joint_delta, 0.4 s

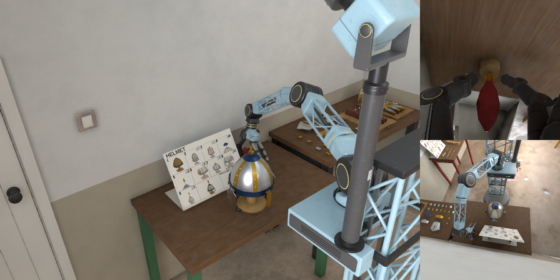R joints 27 74 25 54 -11 63 153, 889 -173 48, -7 28 -96, -97 -26 0, 39, tips 0 -33 176, 30 124 157, 0 30 178, -30 125 157. Torso joints 540. Base. Camera -531 1006 1200, 73 -48 -49, -57 -82 -6

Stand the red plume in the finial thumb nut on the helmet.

R500500500500500500500486t500507500i500500500m500492500r500499501
